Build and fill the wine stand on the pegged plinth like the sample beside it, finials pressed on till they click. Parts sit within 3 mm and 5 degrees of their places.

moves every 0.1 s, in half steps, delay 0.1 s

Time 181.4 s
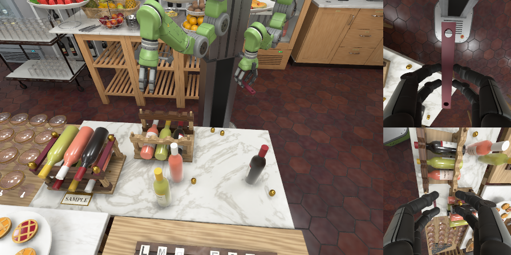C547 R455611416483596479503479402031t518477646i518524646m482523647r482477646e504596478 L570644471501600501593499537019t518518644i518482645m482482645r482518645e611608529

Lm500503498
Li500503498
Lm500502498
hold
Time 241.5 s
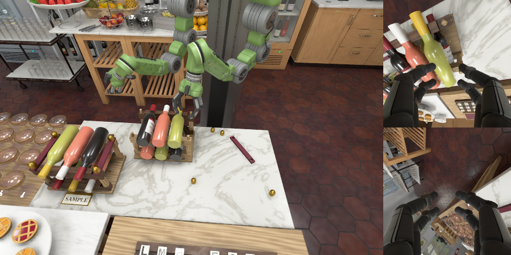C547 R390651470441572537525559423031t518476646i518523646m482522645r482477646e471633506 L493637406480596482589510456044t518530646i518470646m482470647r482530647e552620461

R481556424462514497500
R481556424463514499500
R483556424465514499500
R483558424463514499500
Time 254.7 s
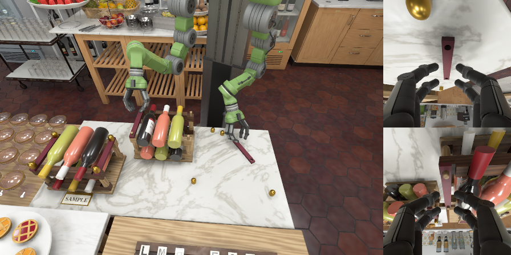C547 R435647423495584446600500490027t518479647i518521647m482521647r482479646e474639509 L560688411526581448590500545032t518524646i518476646m482476646r482524647e592641503

L502532501t500485495i500523492m500523492r500477492
L500518502t500499500i500503500m500503500r500497500
Lt500491497i500514495m500513495r500486495
Lt500504502i500494503m500488504r500512504
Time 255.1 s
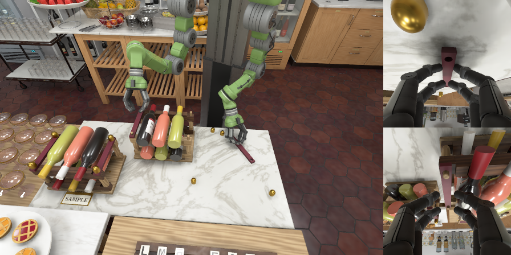C547 R435647423495584446600500490027t518479647i518521647m482521647r482479646e474639509 L560694411526582449589500545019t518519645i518483645m482488643r482512644e592641503

Lt500504502m500496503r500504503
R502498500 Lt500497500i500506499m500502501r500498501
Lt500481492i500527487m500528487r500472486
Lt500468482i500544471m500543470r500457469
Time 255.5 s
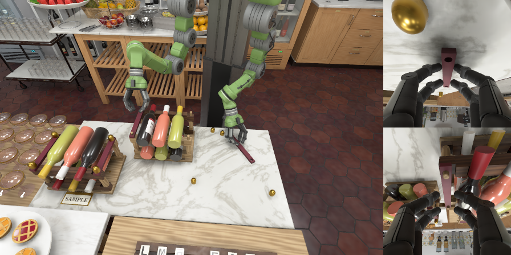C547 R435647423495584446600500490027t518479647i518521647m482521647r482479646e474639509 L560693411526582449590500545019t518519646i518484645m482488645r482512645e592641503

Lt501465479i500544468m500538470r500462470
Lt501465479i500544469
Lm500536472
Lt500466480
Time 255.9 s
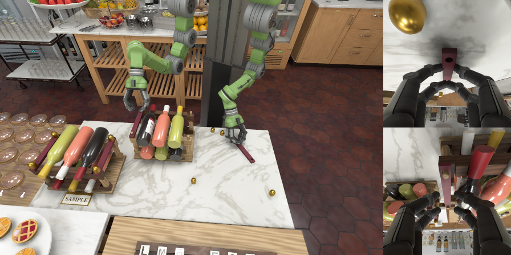C547 R435647423495584446600500490027t518479647i518521647m482521647r482479646e474639509 L560694411526582449590500544015t518517645i518486644m482495641r482504641e592641503

hold
L500498502
L500490500
L500476500t500468482i500542471m500534475r500466475
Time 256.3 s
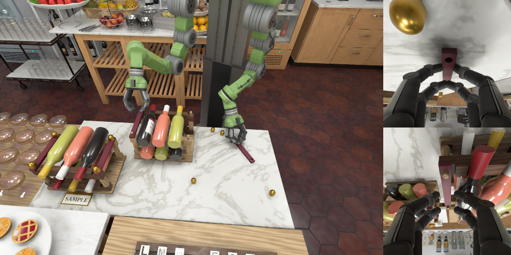C547 R435647423495584446600500490027t518479647i518521647m482521647r482479646e474639509 L560693411526582449590500544015t518517645i518486644m482495641r482504641e592641503

L492452502498504500500t500474487i500536479m500527483r500473483
L483430504498508499500t500480491i500528486m500520489r500480489
L467416506498512499500t500485495i500521491m500514494r500486494
L452412508498516499500t500481492i500527487m500519490r500481490
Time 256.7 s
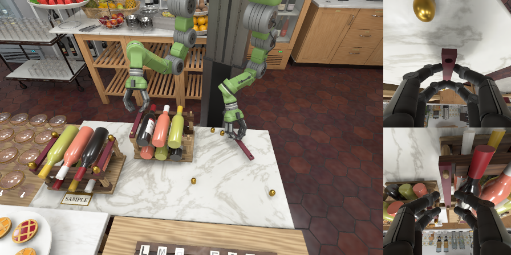C547 R435647423495584446600500490027t518479647i518521647m482521647r482479646e474639509 L558685411524581447591500542015t518517645i518486645m482495642r482505642e592640503

L442410508498518500500t500476489i500531483m500524485r500476485
Re500502500 L438412509498520500500t500473486i500536479m500528481r500472481e488486462
L436416510498520499500t500470484i500539475m500531478r500469478
R500498502 L433420511498522499500t500468481i500542471m500534474r500466474
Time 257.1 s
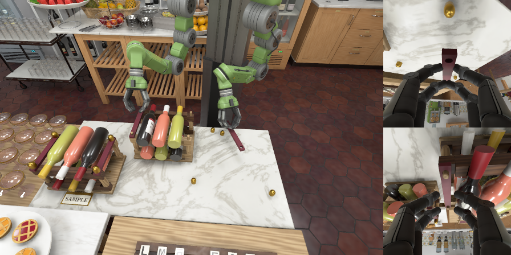C547 R435647423495584446600500490027t518479647i518521647m482521647r482479646e474639509 L545664413517580443596500528015t518517645i518486645m482495643r482504642e591639496

L426426510496522499500t500467481i500543470m500535473r500465473
L420432512496522501500t500470483i500541473m500532476r500468476
L413446514498522500500
L404458514498522500500t501469482i500542472m500534475r500467475
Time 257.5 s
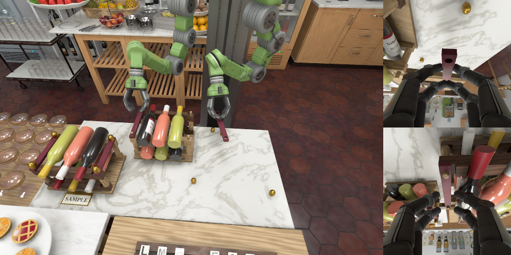C547 R435647423495584446600500490027t518479647i518521647m482521647r482479646e474639509 L529650415508579439599500513015t518516645i518485645m482495642r482504642e585636487

L400474513498520499500t501471484i500539475m500531478r500470478
Re500502500 L401486515498520499500t500477489i500533482m500525485r500476485e442492474
L411496514498516500500t500474486i500537478m500528481r500472481e450494482
L427500512499514502500t499470484i500540474m500532477r500469477
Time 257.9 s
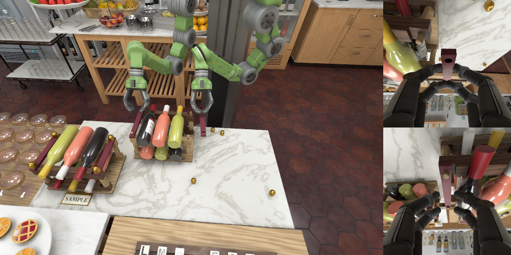C547 R435647423495584446600500490027t518479647i518521647m482521647r482479646e474639509 L508645417501578437600499499015t519517645i518485645m482495643r482504642e572634480

L446504507499510502500t500469482i500542472m500534475r500467475
L464502505
L484500504t500472484i500539475m500531478r500470478
L497500503500502500500t500477489i500532482m500524485r500477485
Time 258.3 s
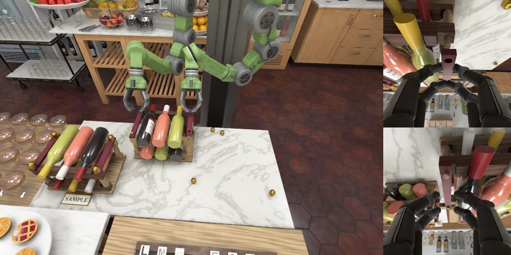C547 R435647423495584446600500490027t518479647i518521647m482521647r482479646e474639509 L497646418497577437600499494015t519516645i518485645m482495643r482504642e565634478

Lt500484493i500524489m500516491r500485491
Lt500487495i500520492m500512494r500489494
Lr500488494
Lt500485494m500513493r500487493
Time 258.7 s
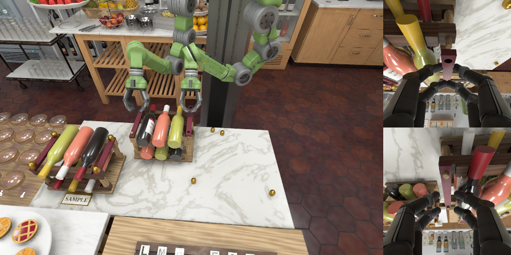C547 R435647423495584446600500490027t518479647i518521647m482521647r482479646e474639509 L497646418497578437600499493016t518517646i518485645m482494643r482505643e564634478

L502502501
L502510501502502501500
L502514501
L502510501502502500500
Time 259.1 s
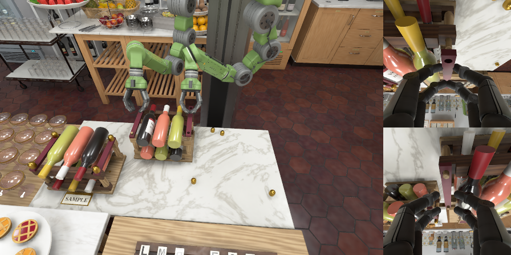C547 R435647423495584446600500490027t518479647i518521647m482521647r482479646e474639509 L497647418496578438600500493016t518517646i518485646m482494643r482505643e565635478

L500506502
L500506502t500486494m500512494r500488494
L502506501
L502506501
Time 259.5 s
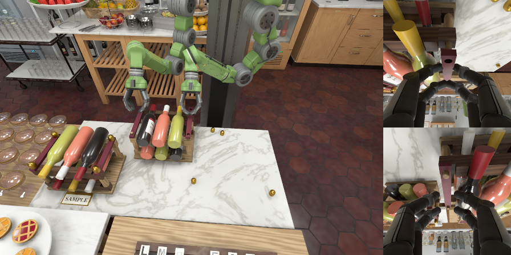C547 R435647423495584446600500490027t518479647i518521647m482521647r482479646e474639509 L497649418496579438600499492016t518517646i518485645m482494643r482505643e565635478

L502506501
L500506502
L500506502
L500508502
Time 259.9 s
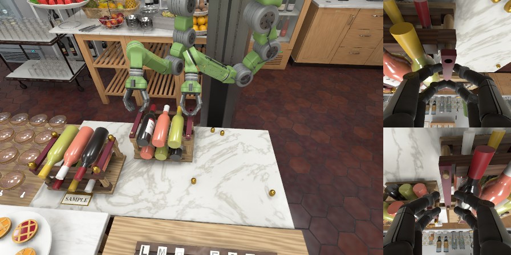C547 R435647423495584446600500490027t518479647i518521647m482521647r482479646e474639509 L497651418496579438600499492016t518517646i518485645m482494643r482505643e566636478

L502508501
hold
hold
hold
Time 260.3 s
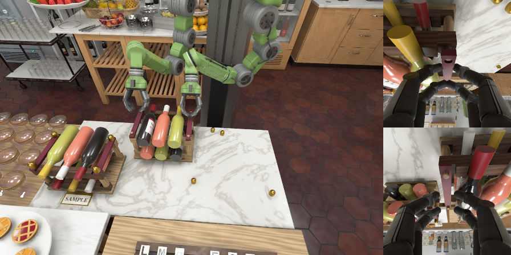C547 R435647423495584446600500490027t518479647i518521647m482521647r482479646e474639509 L497652418496579438600499492016t518517646i518485645m482494643r482505643e566636478

L502510501
L500520500
L500520500
L502512501
L502506501
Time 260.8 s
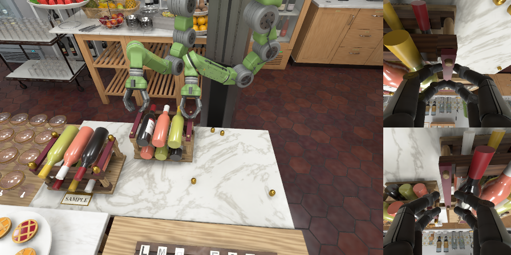C547 R435647423495584446600500490027t518479647i518521647m482521647r482479646e474639509 L497655418496579438600499492016t518517646i518485645m482494643r482505643e567638478

hold
Lt500484493i501522489m500514492r500485492
Lt500481491i501527486m500519489r500481489
Lt500484493i501523489m500516491r500484491
L502500501t500495498i500508497m500506497r500494497
L502498501t500501500i500499500m500499500r500501500
Lt500501500i500499500m500499500r500501500
Lt500502500i500498500m500498500r500502500
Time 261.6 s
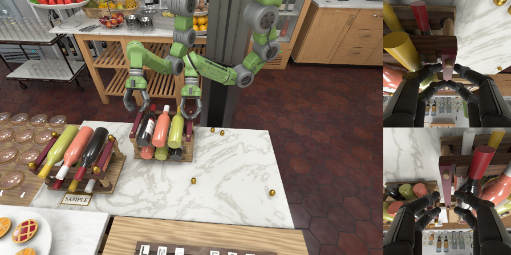C547 R435647423495584446600500490027t518479647i518521647m482521647r482479646e474639509 L497656418496579438600499492019t518519646i518484646m482493643r482506643e567638478

Lt500502500i500498500m500498500r500502500
Lt500503500i500498500m500498500r500502500
Lt500502500i500498500m500496500r500504500
Lt500501500i500498500m500491502r500509502
L500496502t500499501i500498501m500490503r500510503
L500484502i500498501m500492503r500509503
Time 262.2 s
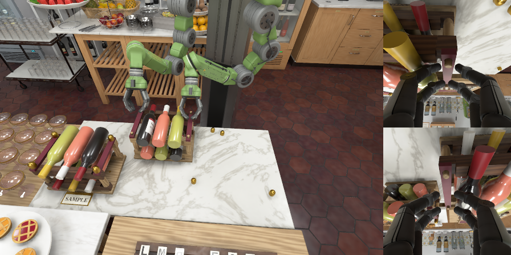C547 R435647423495584446600500490027t518479647i518521647m482521647r482479646e474639509 L497656418496579438600499492025t518522646i518481646m482488644r482511643e567638478

L502468500t500503501i500495501m500492502r500509502
L511452493502498500500t500505500i500494500m500492501r500508501
L521446484
L544468462504498501500r500504500
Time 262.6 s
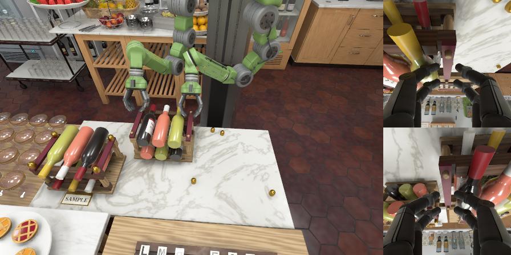C547 R435647423495584446600500490027t518479647i518521647m482521647r482479646e474639509 L498650418496579439600499492032t518524647i518476647m482478647r482523646e566636478

L568498442506496500500
L579522430508494500500
L579530430506494500500
L578534433506496500500
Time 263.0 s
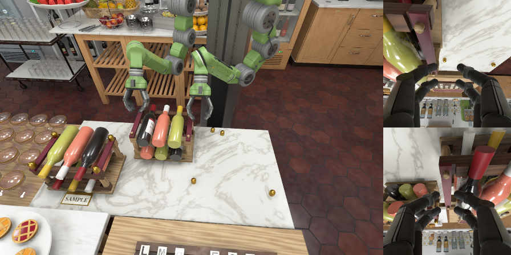C547 R435647423495584446600500490027t518479647i518521647m482521647r482479646e474639509 L510648407497582442600500495037t518526647i518474646m482474647r482526647e569636478

L578536433508496500500
L578534433510494499500
L577536431510492499500
L577534431508494500500
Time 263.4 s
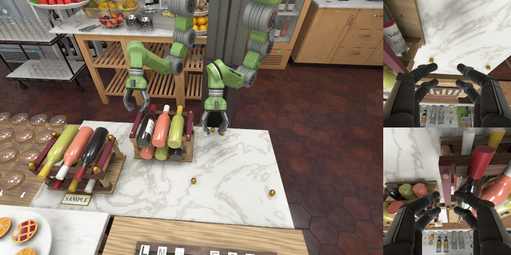C547 R435647423495584446600500490027t518479647i518521647m482521647r482479646e474639509 L526656393498585448600501498037t518526647i518473646m482474647r482526647e571638478

L575536431508494500500
L578534433508494500500
L578534433510494499500
L576534433510494499500
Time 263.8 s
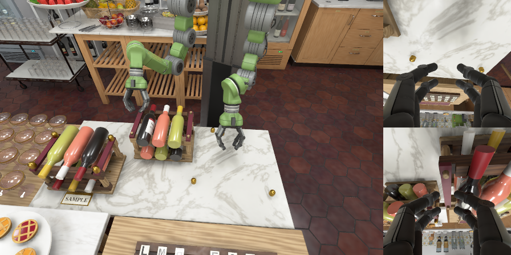C547 R435647423495584446600500490027t518479647i518521647m482521647r482479646e474639509 L541663379500589454600501502037t518526647i518473646m482474647r482526647e570639472

L575536431508494500500
L575536431508494498500
L577534431508494498500
L576534433508494500500
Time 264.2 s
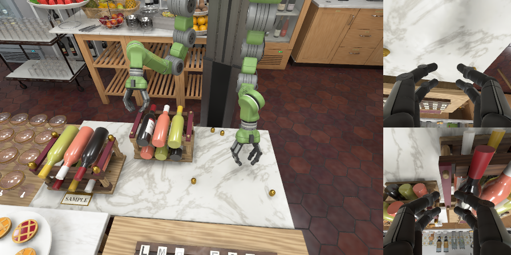C547 R435647423495584446600500490027t518479647i518521647m482521647r482479646e474639509 L557671365502592460600501507037t518526647i518473646m482474647r482526647e570639461

L576534433508494500500
L575534431508494500500
L574532434508494498500
Re502492501 L566528442506496499500e512488458
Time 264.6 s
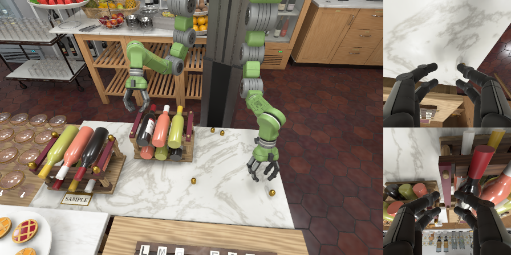C547 R435647423495584446600500490027t518479647i518521647m482521647r482479646e474639509 L573679351503594467599501511037t518526647i518473646m482474647r482526647e573636447

L552524452504498499500
L537516466502498500500
L525508477502498500500
L512504491
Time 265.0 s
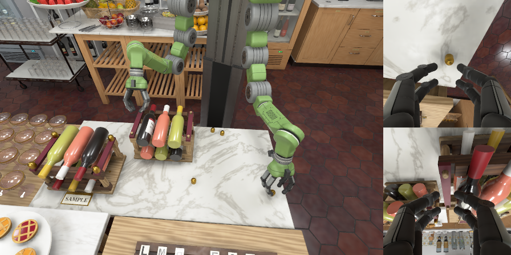C547 R436647423495584446600500490027t518479647i518521647m482521647r482479646e474638510 L585684340503596471599500513037t518526647i518473646m482474647r482526647e577632435

hold
hold
hold
hold
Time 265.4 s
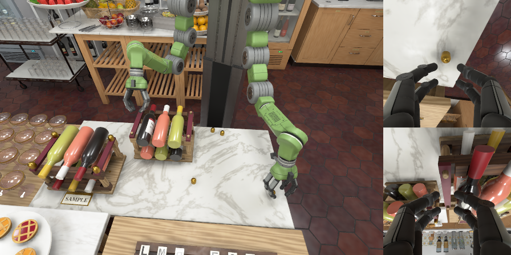C547 R436647423495584446600500490027t518479647i518521647m482521647r482479646e474638510 L587685339504596471599500513037t518526647i518473646m482474647r482526647e578631434

hold
L499498502
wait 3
L497520503
L494542501t500497500i500502500m500503500r500497500
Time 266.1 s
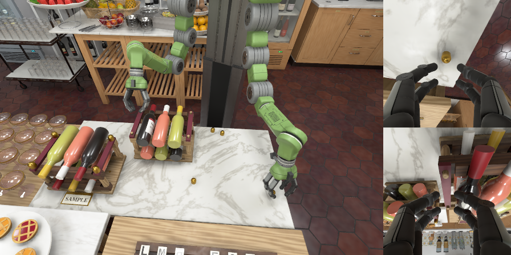C547 R436647423495584446600500490027t518479647i518521647m482521647r482479646e474638510 L586685339504596471599500513037t518526647i518473646m482474647r482526647e577631434

L496548501t500496499i500506499m500507498r500494499
L498532500t500484494i500523492m500524491r500477492
L499518502t500499500i500501500m500502500r500499500
Lt500489497i500514495m500514495r500485495
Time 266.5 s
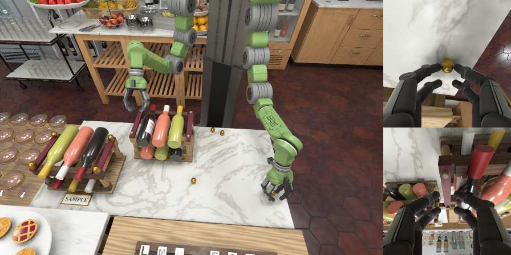C547 R436647423495584446600500490027t518479647i518521647m482521647r482479646e474638510 L586694338504596471599500513019t518518644i518483644m482487643r482514643e577632434

Lt500505503i500493503m500489504r500510504
Lt500505502m500497503r500503503
Lt500496499i500506499m500502500r500498500
Lt500478491i500530487m500528487r500472487
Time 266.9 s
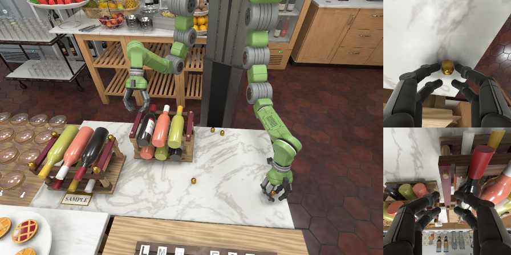C547 R435647423495584446600500490027t518479647i518521647m482521647r482479646e474638510 L586694339504596471599500513028t518522647i518478646m482483646r482518646e577633434

Lt500466481i500546471m500543470r500457470
Lt500467481i500544470m500536473r500464473
Lt500471485i500539476m500529481r500471481
Lt500475488i500535481m500524486r500475486
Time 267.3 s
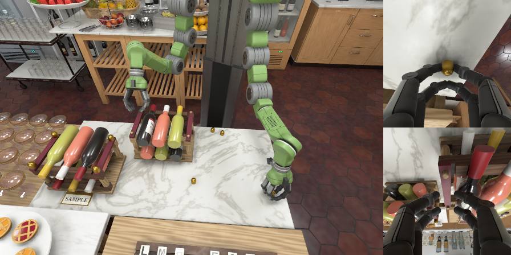C547 R436647423495584446600500490027t518479647i518521647m482521647r482479646e474638510 L586694338504596471599500513016t518516645i518484645m482496641r482505641e577633434

Lt500477490i500532483m500522488r500478488
Lt500479491i500530485m500519489r500480489
Lt500482493i500526488m500516492r500484492
Lt500485494i500522491m500512494r500487494
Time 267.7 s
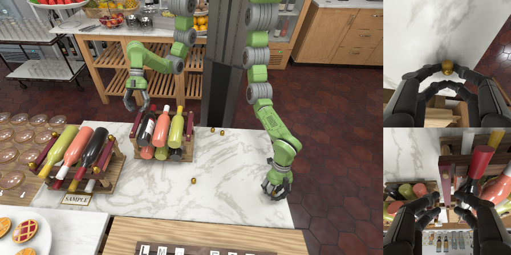C547 R436647423495584446600500490027t518479647i518521647m482521647r482479646e474638510 L586694338504596471599500513017t518517645i518484645m482495642r482505642e577633434

L500494502t500488496i500517494m500508497r500492497
L500486502t500490497i500514495m500505498r500495498
L497474505t500492497i500512496m500503499r500497499
L486456512500496500500t500494498i500509497m500499500r500501500
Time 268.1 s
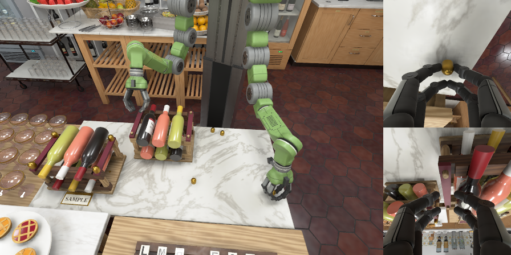C547 R436647423495584446600500490027t518479647i518521647m482521647r482479646e474638510 L586693338504596471599500513018t518517646i518483646m482495643r482506643e577632434

L470440520500492500500t500496498i500506498m500497501r500502501
L446436530500486500500t500497499i500504499m500496502r500504501
L426444542500480500500t500498499i500503499m500496501r500504501
L413452549500478500500t500496499i500504499m500498501r500502501
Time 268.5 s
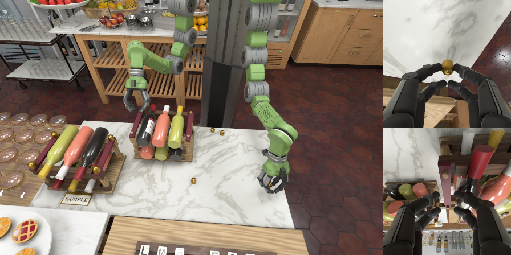C547 R436647423494584446600500490027t518479647i518521647m482521647r482479646e474638510 L578682343506596471598500520020t518518646i518483646m482491644r482509644e575633437

L410456552500476500500t500495499i500507498m500501500r500499500
L410458552502474500500t500492497i500511496m500506498r500494498
L410460552502472500500
L410460552500472502500t500494498i500508497m500502499r500498499
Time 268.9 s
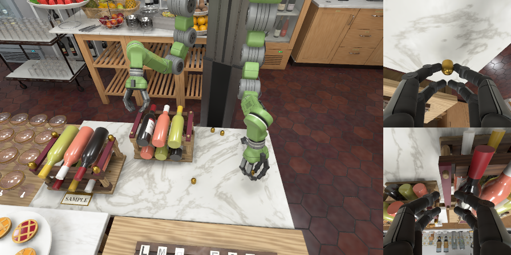C547 R435647423495584446600500490027t518479647i518521647m482521647r482479646e474638510 L560673353512595472593500537019t518518646i518483646m482493644r482508644e567634443

L410462552500472502500t500497499i500506498m500498501r500502501
L408462552500472502500t500498499i500504499m500496501r500504501
L408460552502472500500t500498499i500503499m500495501r500505501
L410460552502472500500t500498499i500502499m500496501r500504501
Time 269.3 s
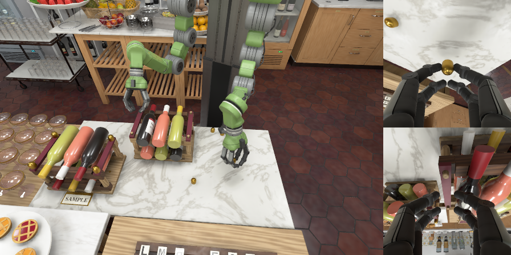C547 R435647423495584446600500490027t518479647i518521647m482521647r482479646e474638510 L542665363516595475584500555020t518519646i518483646m482491644r482510644e560633446

L411460549500472500500t500495499i500506498m500501500r500499500
L411460549500474502500t500492497i500512496m500507497r500493497
Re500502498 L410460552500474502500t500487495i500518493m500514494r500486494e454456499
L410462552502476501500t500489495i500517493m500511495r500489495
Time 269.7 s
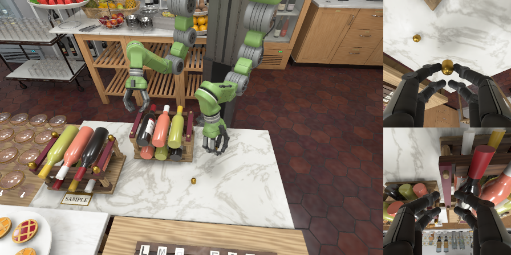C547 R435647423495584446600500490027t518479647i518521647m482521647r482479646e474638510 L523657373521595478572500570019t518518646i518483646m482493643r482508643e551628446

L414462551502478500500t500491497i500514495m500505498r500495498
L426466543500482500500t500493498i500511496m500502500r500498500
L439470536500486502500t500494498i500510497m500501500r500499500
L455478528500490502500t500495498i500508497m500499500r500501500
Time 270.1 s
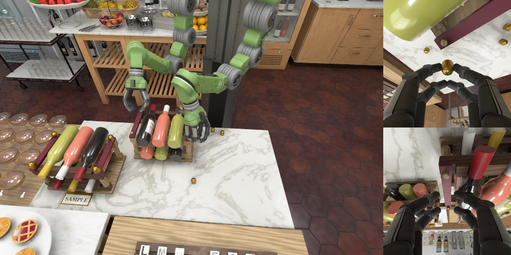C547 R435647423495584446600500490027t518479647i518521647m482521647r482479646e474638510 L506650382524595482560500580019t518518646i518483646m482494643r482507643e542618446

L472484520500494500500t500496499i500506498m500498501r500502501
L486492510500496500500t500497499i500504498m500496501r500504501
Li500504499m500497501r500503501
L502498501500500502500
